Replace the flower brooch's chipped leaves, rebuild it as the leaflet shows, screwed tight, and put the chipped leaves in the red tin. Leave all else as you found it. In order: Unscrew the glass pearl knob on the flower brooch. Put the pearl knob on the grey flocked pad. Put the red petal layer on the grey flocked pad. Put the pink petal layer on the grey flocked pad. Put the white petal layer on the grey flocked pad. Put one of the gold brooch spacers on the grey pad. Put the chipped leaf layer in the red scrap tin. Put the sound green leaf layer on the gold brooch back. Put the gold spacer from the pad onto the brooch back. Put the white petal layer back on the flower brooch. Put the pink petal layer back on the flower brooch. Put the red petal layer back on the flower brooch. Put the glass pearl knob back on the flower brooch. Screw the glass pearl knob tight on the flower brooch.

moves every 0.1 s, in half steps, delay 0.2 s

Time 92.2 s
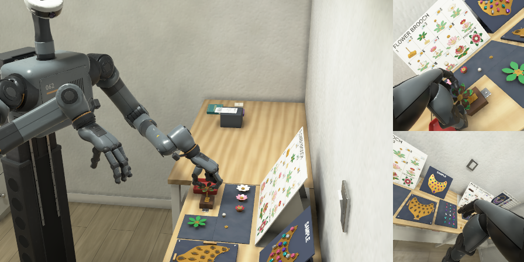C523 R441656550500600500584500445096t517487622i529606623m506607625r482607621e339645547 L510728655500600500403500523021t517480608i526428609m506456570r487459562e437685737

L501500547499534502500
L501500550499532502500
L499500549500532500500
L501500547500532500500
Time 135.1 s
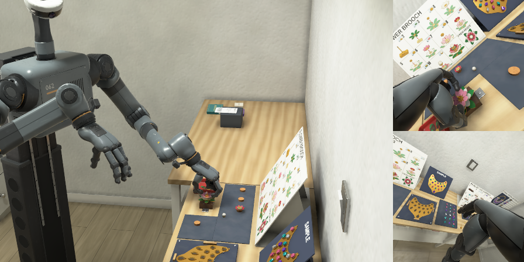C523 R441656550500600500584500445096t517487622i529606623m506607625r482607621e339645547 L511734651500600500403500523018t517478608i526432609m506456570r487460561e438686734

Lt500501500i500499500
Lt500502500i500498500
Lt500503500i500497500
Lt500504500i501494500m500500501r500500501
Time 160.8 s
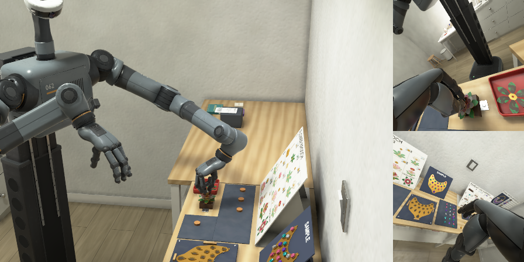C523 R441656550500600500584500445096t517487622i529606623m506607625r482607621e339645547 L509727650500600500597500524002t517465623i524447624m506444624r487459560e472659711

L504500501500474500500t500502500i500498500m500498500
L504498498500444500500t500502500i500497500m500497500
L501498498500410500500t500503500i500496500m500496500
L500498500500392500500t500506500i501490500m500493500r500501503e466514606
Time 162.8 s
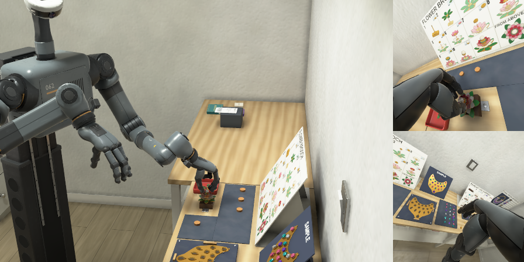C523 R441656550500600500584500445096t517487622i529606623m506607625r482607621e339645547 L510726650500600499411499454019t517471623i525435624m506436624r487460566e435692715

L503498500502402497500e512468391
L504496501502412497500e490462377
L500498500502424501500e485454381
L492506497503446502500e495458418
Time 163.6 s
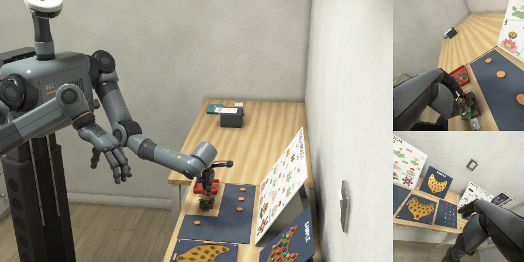C523 R441656549500600500584500445096t517487622i529606623m506607625r482607621e339645547 L511727650500600500506500400019t517471623i525435624m506436624r487460566e436680672

hold
Lt500496500i500502500m500503500
Lt500495500i500503500m500504500
Li500503500
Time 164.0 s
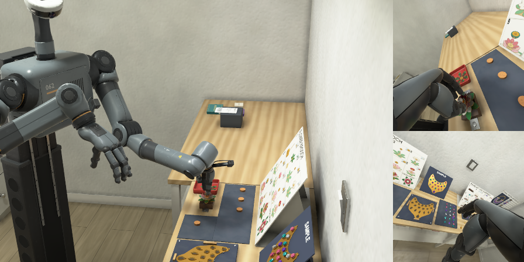C523 R441656550500600500584500445096t517487622i529606623m506607625r482607621e339645547 L511727650500600500507500400019t517471623i525435624m506436624r487460566e436679671

L500500500t500496500i500503500m500504500
Lt500496500i500503500m500504500
Lt500496500i500503500m500504500
Lt500501500i500504500m500504500
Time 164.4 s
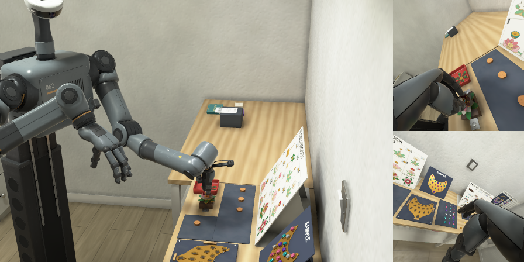C523 R441656550500600500584500445096t517487622i529606623m506607625r482607621e339645547 L511727650500600500507500400009t517466624i525439624m506440624r487460566e436679671

Li500504500m500499500
Lm500499500
Li500504500
Li500504500
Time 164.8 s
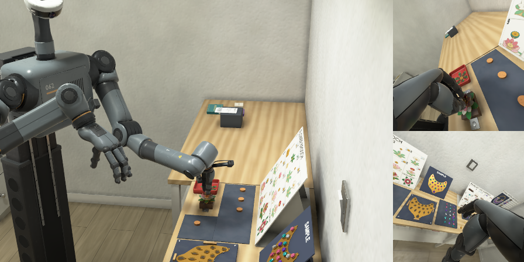C523 R441656550500600500584500445096t517487622i529606623m506607625r482607621e339645547 L511727650500600500506500400007t517466624i524443624m506442625r487460566e436679671

Li500504500
Lt500496499i500500499m500502499
Lt501495499i500500499r500500498
L500500500500508500500t501494499m500503499r500500497
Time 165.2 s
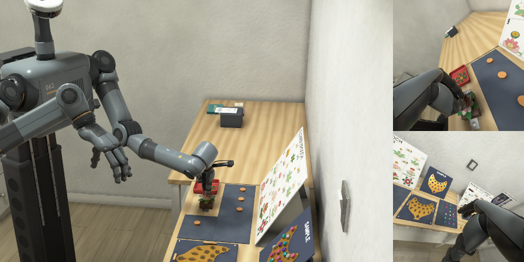C523 R441656550500600500584500445096t517487622i529606623m506607625r482607621e339645547 L511727650500600500507500400006t517466624i524446625m506441625r487460566e436679671

L500500500500532500500t501496499i500501499e489524532
L500498500500562500500t500497499r500500497e489546571
L499498502500590500500i500502500r500499498e494556611
L497502500500610500500t499497499r500499498e488552627
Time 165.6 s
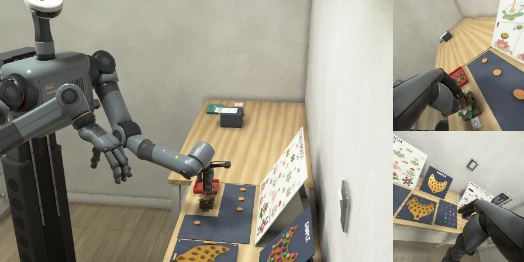C523 R441656549500600500584500445096t517487622i529606623m506607625r482607621e339645547 L511727650500600500489500401003t517464623i524445624m506442624r487460564e435682674

L494502498499616502500t499496499m500502499e484538629
L494500498499616502500r500500499e490522631
L496502499499618502500r500500499
L496500502498618503500
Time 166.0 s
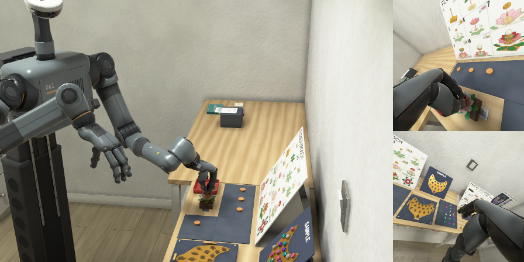C523 R441656550500600500584500445096t517487622i529606623m506607625r482607621e339645547 L510727649500600500420501441002t517463623i524446624m506443624r487459561e432692699

L498500503496616502500m500503499r500500499e512476620
L500500503497616500500
L500500503497616500500
L502500504496616502500
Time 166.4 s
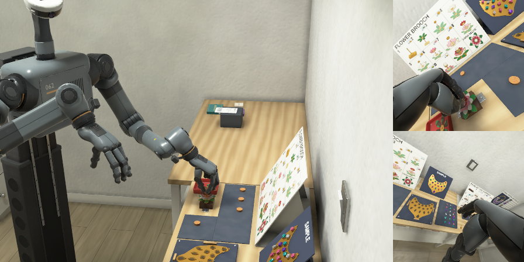C523 R441656550500600500584500445096t517487622i529606623m506607625r482607621e339645547 L509727649500600501403500526002t517463623i524446624m506442624r487459560e433691726

L504500505498610503500
L505502504498606503500
L506502505496602502500
L506502505498602503500e564456470
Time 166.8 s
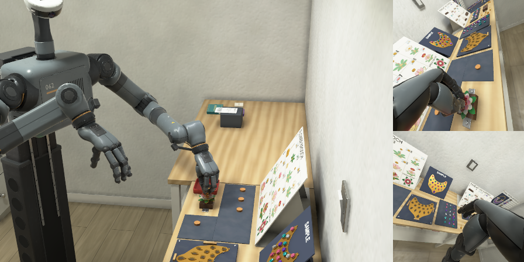C523 R441656550500600500584500445096t517487622i529606623m506607625r482607621e339645547 L508727650500600501458499591002t517463623i524446624m506443624r487459560e446676744

L506502502499606502500
L506504499498612503500
L506504499499616504500e560474396
L506504499500616503500
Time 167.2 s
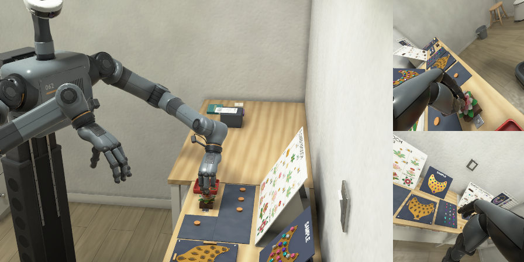C523 R440656550500600500584500445096t517487622i529606623m506607625r482607621e339645547 L509727650501600500536499593002t517463623i524446624m506443624r487459560e460665739

L506502499500602503500
L504502498500580503500
L504502498502548501500t499497499i500502499m500501500
L502502497500518500500
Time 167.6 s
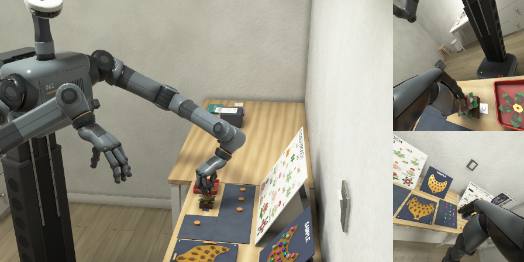C523 R441656550500600500584500445096t517487622i529606623m506607625r482607621e339645547 L509727651500600500592500538002t517463623i524446624m506443624r487459560e471660717

L501502498500504500500
hold
hold
Lt500498500i500501500
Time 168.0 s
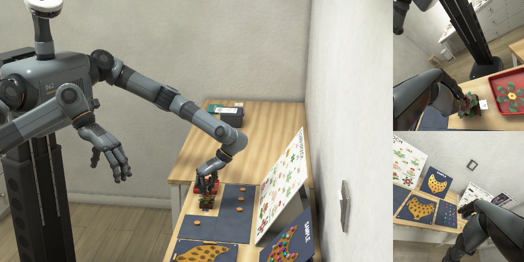C523 R441656550500600500584500445096t517487622i529606623m506607625r482607621e339645547 L509727651500600500597500524002t517464623i524447624m506443624r487459560e472659710

L502500497500496500500t500499500i500501500m500501500
L501500498500482500500t500501500i500499500m500499500
L501500498500462500500t500501500i500498500m500498500
L501500498501430498500t500502500i500497500m500497500
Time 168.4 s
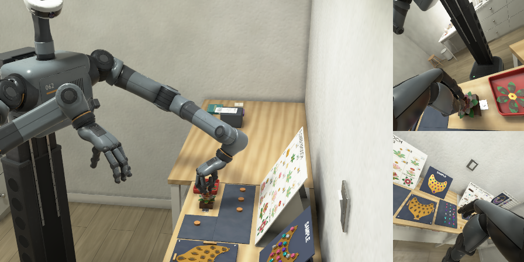C523 R441656550500600500584500445096t517487622i529606623m506607625r482607621e339645547 L509727651500600500596500527002t517464623i524447624m506443624r487459560e472659711

L501498498501402498500t500503500i500496500m500497500e473516596
L501496498498390499500t500506500i501491500m500494500r500500502
L501494498498388499500i501490500r500501504
L501494498498392499500t500503500i501493501r500501505
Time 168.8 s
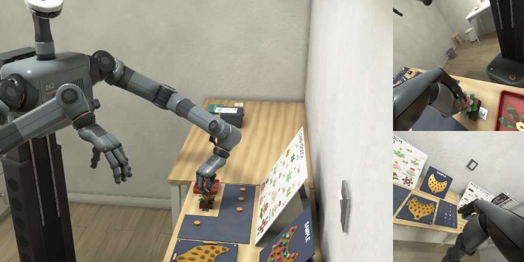C523 R441656550500600500584500445096t517487622i529606623m506607625r482607621e339645547 L509728650500600501566499575009t517467624i524444624m506440624r487459560e468662724

L502492497498398499500r500501504
L501494496498400499500r500500503
L501494496497402498500e445540529
L502494494498400496500
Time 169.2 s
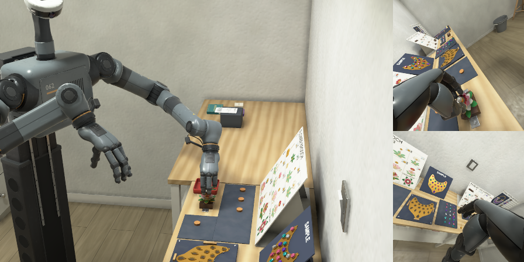C523 R441656550500600500584500445096t517487622i529606623m506607625r482607621e339645547 L509727651499600502493498600019t517471623i525435625m506435624r487460565e459664743

L504494495500392497500
L504494495500388497500
L506496495501386496500
L508498496502386497500
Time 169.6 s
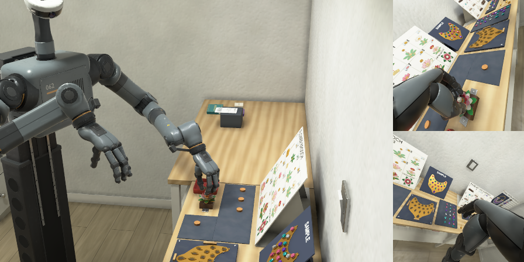C523 R441656550500600500584500445096t517487622i529606623m506607625r482607621e339645547 L508727650498600500425499566019t517471623i525435625m506435624r487460566e446676745

L508498499502386497500
L507496500502386497500
L507498500502386497500
L507498500502386497500e507498377
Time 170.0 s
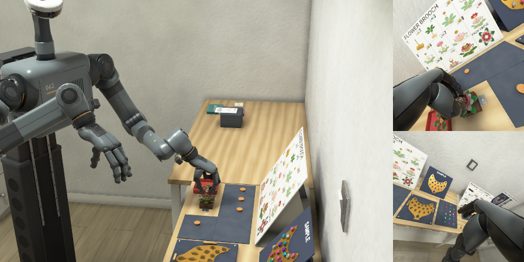C523 R441656550500600500584500445096t517487622i529606623m506607625r482607621e339645547 L509727650499600499401499487019t517471623i525435625m506435624r487460566e436690725

L506498499504388498500
L504498501504394498500
L504496501502404497500e503466384
L504494501501414498500e487456375
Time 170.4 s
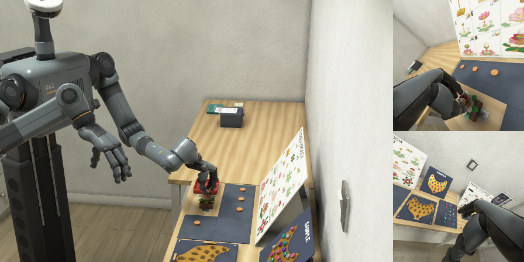C523 R441656550500600500584500445096t517487622i529606623m506607625r482607621e339645547 L510727650500600499444499417019t517471623i525435625m506435624r487460566e436691699

L497502500502432501500e490454394
L494508498502454501500e499462433
L497506498503474500500e505478466
hold
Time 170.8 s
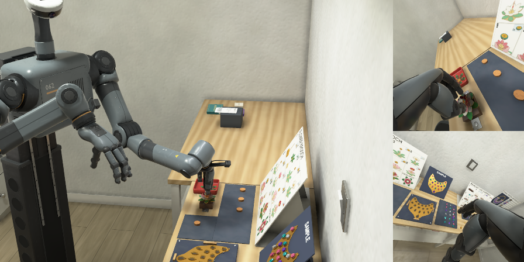C523 R441656549500600500584500445096t517487622i529606623m506607625r482607621e339645547 L511727650500600499499499400019t517471623i525435625m506435624r487460566e435682675

hold
hold
Li500501500
Lt500495500i500505500m500504500
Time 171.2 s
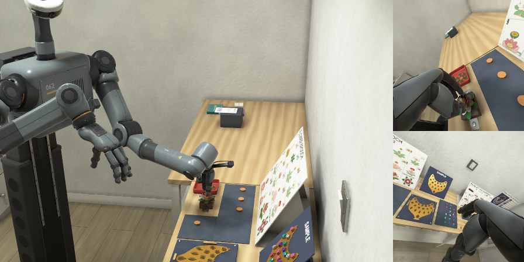C523 R441656550500600500584500445096t517487622i529606623m506607625r482607621e339645547 L511727650500600500506500400019t517471623i525435625m506435624r487460566e436679671

hold
Lt500495500i499505500m500504500
Lt500496500i499505500m500504500
Lt500496500i499505500m500504500
Lt500496500i499506500m500504500
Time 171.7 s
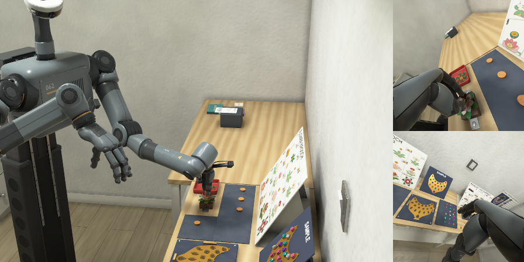C523 R441656550500600500584500445096t517487622i529606623m506607625r482607621e339645547 L511727650500600501506501400010t517467624i525440625m506439624r487460566e436679671

Lt500501500i499506500m500502500
Lt500496499i500502499m500501499
Lt501494498m500501499r500500497
Lt501495498
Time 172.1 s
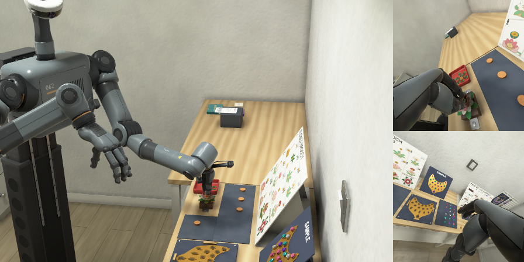C523 R441656550500600500584500445096t517487622i529606623m506607625r482607621e339645547 L511727650500600501506501400005t517465624i524445626m506442625r487460566e436679671

L500500500500516500500t501495498i500502499m500502499r500500497e494512515
L500498500500542500500t500496499m500503499r500500497e487532545
L500498503498572499500r500499498e490552589
L499500502499600502500e490556621
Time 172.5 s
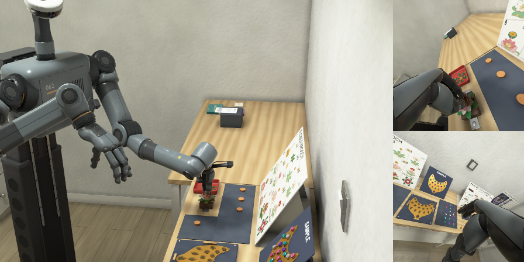C523 R441656549500600500584500445096t517487622i529606623m506607625r482607621e339645547 L511727650500600501501501400004t517463623i524445625m506442624r487460564e435680672

L496502499499614502500t500496499r500499499
L496502499499616502500t500495499e485532630
L494500501499618502500r500500499
L494500501499618502500m500503499r500500499e499502632
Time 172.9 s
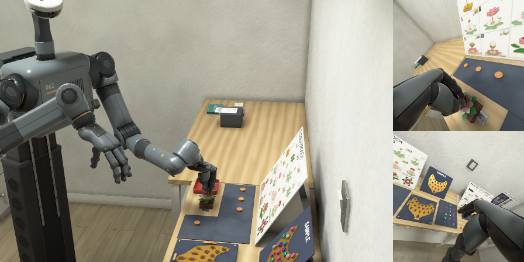C523 R441656550500600500584500445096t517487622i529606623m506607625r482607621e339645547 L511727650500600500437500423002t517463623i524446624m506443624r487459561e432691695

L496500502499616502500t499496499
L498500503496616502500
L500500503496616502500e535452609
L502500504497616500500
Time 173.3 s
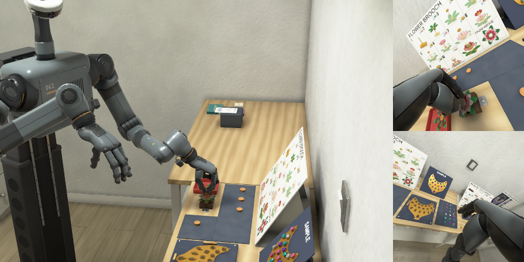C523 R441656550500600500584500445096t517487622i529606623m506607625r482607621e339645547 L509727649500600501400500502001t518462623i524446624m506442624r487459560e432692723

L502500504496614502500
L505500504498610503500
L506502505498604503500e577424516
L506502505498602503500e568444485
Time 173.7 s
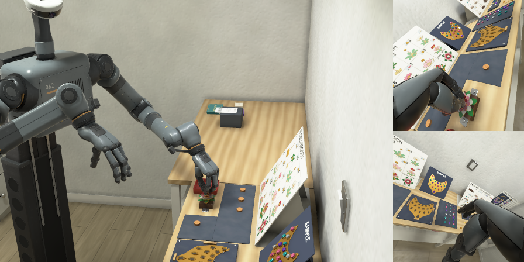C523 R441656550500600500584500445096t517487622i529606623m506607625r482607621e339645547 L508727650500600501439499579002t517463623i524446624m506442624r487459560e443679743

L506502502498602503500e560464457
L506504502498608503500
L507504500498614503500e561474408
L506504499499618502500
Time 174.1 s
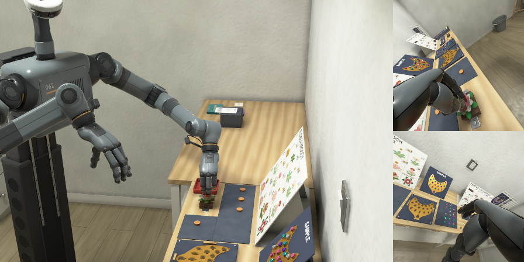C523 R441656550500600500584500445096t517487622i529606623m506607625r482607621e339645547 L509727650500600501513499599001t517463623i524446624m506442624r487459560e459666741

L506504499499612502500
L504502498500592503500
L502502497502568501500
L502502497502536501500
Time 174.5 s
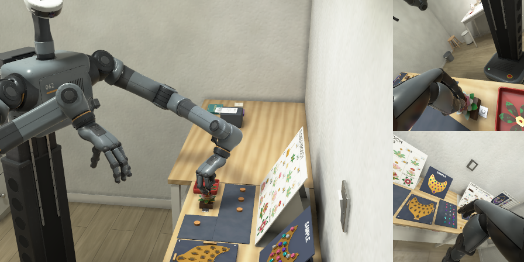C523 R441656550500600500584500445096t517487622i529606623m506607625r482607621e339645547 L509727651501600499584500554001t517463623i524446624m506443624r487459560e470661720

L502502497502512501500
Lt498495498r500500499
hold
Lt499497499m500502499
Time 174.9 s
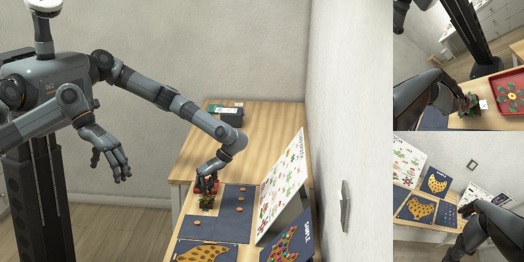C523 R441656550500600500584500445096t517487622i529606623m506607625r482607621e339645547 L510727651500600500597500524001t517463624i524446624m506443624r487459560e472659710

Lt500499500i500501500m500501500r500500501
L501500498500496500500t500501500i500499500m500499500r500500501
L501500498500480500500t500501500i500498500m500498500
L501500498500460500500t500502500i500497500m500497500
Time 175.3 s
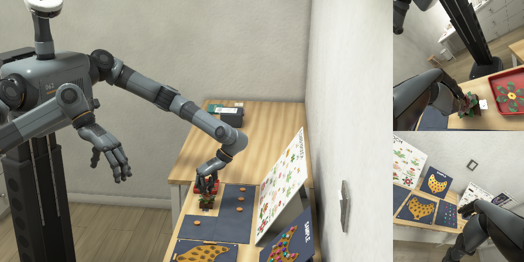C523 R441656550500600500584500445096t517487622i529606623m506607625r482607621e339645547 L510727651500600500597500524002t517463623i524447624m506443624r487459559e472659710

L500498497500428500500t500502500i500496500m500497500
L500498497501400498500t500506500i501491500m500493500r500500501e473514599
L500496500500388497500t500507500i501490500m500495500r500501504
L500494500498388499500t500505500i501493501m500497501r500501505
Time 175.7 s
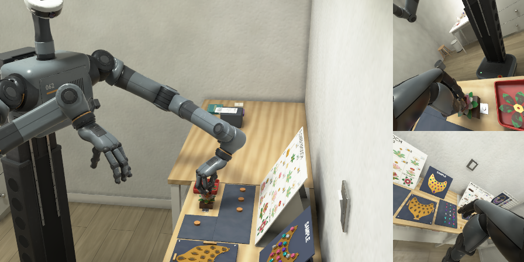C523 R441656549500600500584500445096t517487622i529606623m506607625r482607621e339645547 L509727650499600501585500553007t517466624i524444624m506440624r487458560e470661719

L501494498498394499500t500502500
L502494497498400499500r500500503
L501494496497402498500t500499500i500501500e448524549
L501496496498402496500
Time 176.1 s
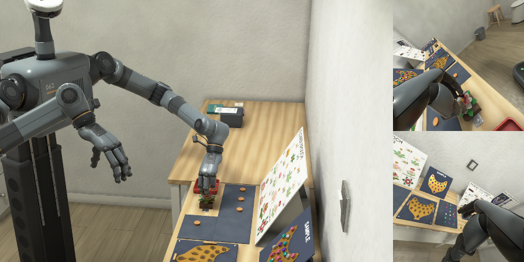C523 R441656550500600500584500445096t517487622i529606623m506607625r482607621e339645547 L509727651499600502518499598020t517472624i525435625m506435625r487460565e461663740

L501496496500400497500
L502494494500394497500e429584469
L504496495501390496500
L505496496501386496500
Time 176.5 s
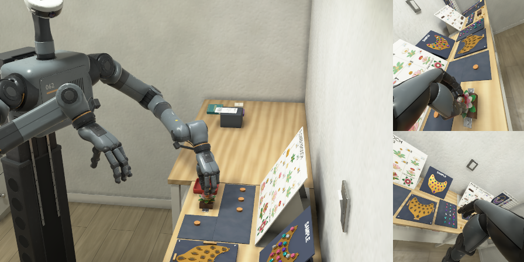C523 R441656550500600500584500445096t517487622i529606623m506607625r482607621e339645547 L508727650499600500447499585019t517471624i525435625m506435625r487459566e449672746

L507498497502386497500
L507498497502386497500e479542392
L506500499502386497500
L506500499504388498500
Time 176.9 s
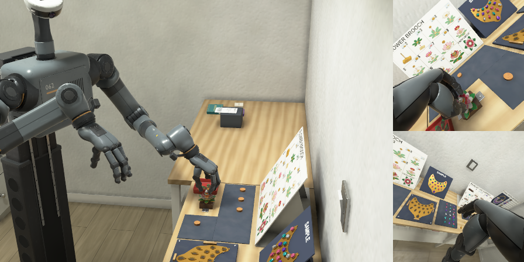C523 R441656550500600500584500445096t517487622i529606623m506607625r482607621e339645547 L509726650499600499401499517019t517471624i525435625m506435625r487459567e436688730

L506498499504388498500
L506496499504386498500e518482380
L504498501503394500500
L504496501501408498500e500466384
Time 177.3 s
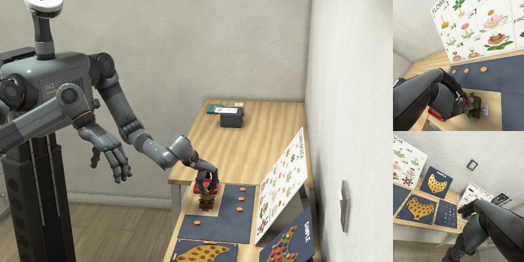C523 R441656550500600500584500445096t517487622i529606623m506607625r482607621e339645547 L510727650500600499423499437019t517471624i525435625m506435625r487459567e435692705

L503496502501416498500e484456372
L496502499502434501500e489454399
L492508497503456502500e501464437
L497506498503476500500e503478468
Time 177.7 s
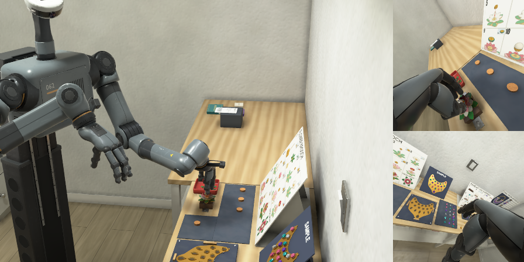C523 R441656550500600500584500445096t517487622i529606623m506607625r482607621e339645547 L512726651501600499485499401019t517471624i525436625m506435625r487459567e436684679

hold
hold
hold
Lt500499500i500502500m500502500
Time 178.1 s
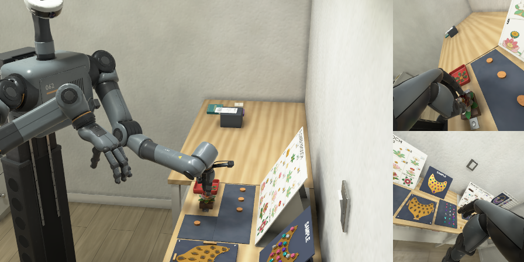C523 R441656550500600500584500445096t517487622i529606623m506607625r482607621e339645547 L511727650500600500507500400019t517471624i525436625m506435625r487459567e436679671

Lt500495500i499506500m500506500
hold
Lt500495500i499506500m500506500
Lt500495500i499506500m500506500
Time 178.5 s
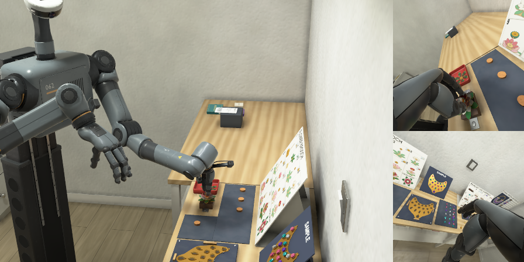C523 R441656550500600500584500445096t517487622i529606623m506607625r482607621e339645547 L511727650500600500506500400015t517470624i525437625m506437625r487459567e436679671

Lt500496500i499506500m500501500
Lt500499500i500502500m500502499
Lt500496498i500502498m500504497r500500499
Li500501499m500504498r500500497
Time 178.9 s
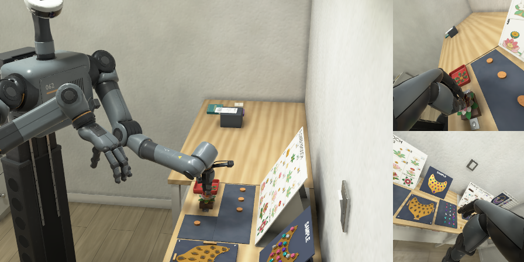C523 R441656550500600500584500445096t517487622i529606623m506607625r482607621e339645547 L511727650500600500506500400005t517465624i524444625m506442626r487459567e436679671

L500500500500520500500t500494498i500503499m500505498e493516520
L500500500500548500500i500502500m500505499r500500497e488538551
L500498503500576500500t500495499r500500497e491552595
L499500502499600502500i500502499e491554622
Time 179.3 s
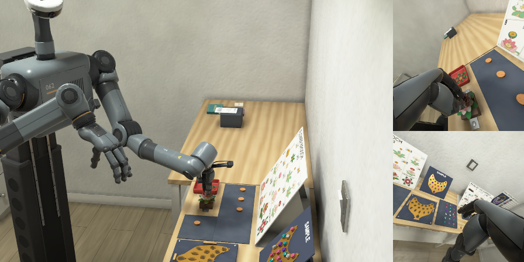C523 R441656550500600500584500445096t517487622i529606623m506607625r482607621e339645547 L511727650500600500500500400004t517464623i524445625m506443625r487459564e435681673

L494502498499614502500t500494499i500503499r500499498
L494500498499618502500i500502499e485532630
L496500499499616502500r500499499
L497500500499616502500r500500499e499498628
